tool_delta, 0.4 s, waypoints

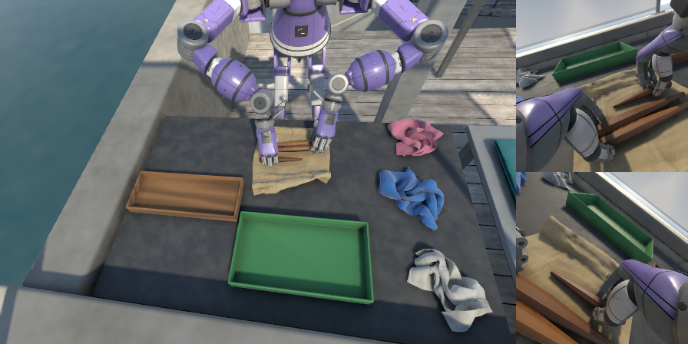R -30 828 568, 3 100 7, 2 7 -100, 15, tips 15 33 124, 21 63 125, 4 63 125, -12 62 122. L 119 822 622, -32 95 -1, 3 2 100, 43, tips 15 -18 124, 21 -75 125, 4 -77 125, -13 -76 122. Base. Camera 1647, -9 85 52, 99 11 0

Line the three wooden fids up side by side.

R500494500498501500486t500511497i499494498m500497499r500499500 L500500501500500500497t501498501i500501500m500500500r500500500 B501500500
